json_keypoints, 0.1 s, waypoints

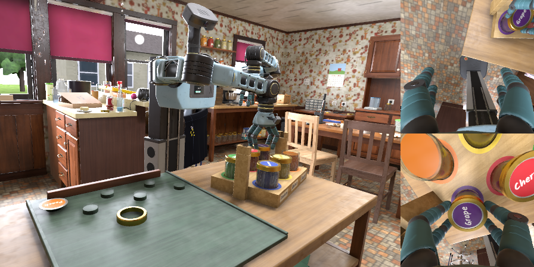R 459 -64 110, 0 0 -100, -57 -82 0, 54, tips 19 -34 131, 19 36 131, -19 38 131, -19 -35 131. L 319 103 259, 0 0 -100, 0 -100 0, 112, tips 19 66 131, 19 -66 131, -19 -66 131, -19 66 131. Base. Camera 835 -1031 340, -56 81 -19, 81 58 5
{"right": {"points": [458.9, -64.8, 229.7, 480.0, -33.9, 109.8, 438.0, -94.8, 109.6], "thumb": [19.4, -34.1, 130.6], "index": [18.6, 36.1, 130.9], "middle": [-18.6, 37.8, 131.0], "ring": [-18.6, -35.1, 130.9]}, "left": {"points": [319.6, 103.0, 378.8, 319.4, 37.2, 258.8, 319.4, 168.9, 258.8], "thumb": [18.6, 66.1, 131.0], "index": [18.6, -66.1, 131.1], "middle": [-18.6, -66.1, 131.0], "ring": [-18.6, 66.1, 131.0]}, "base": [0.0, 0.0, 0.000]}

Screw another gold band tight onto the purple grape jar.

{"right": {"points": [458.8, -65.0, 219.4, 476.1, -40.8, 99.5, 441.4, -88.5, 99.3], "thumb": [18.1, -1.2, 119.0], "index": [18.6, -15.1, 107.0], "middle": [-18.6, -15.4, 107.1], "ring": [-18.6, 14.3, 107.1]}, "left": {"points": [320.0, 103.1, 378.4, 319.9, 37.4, 258.4, 319.9, 169.1, 258.5]}, "base": [-0.1, -0.3, 0.000]}
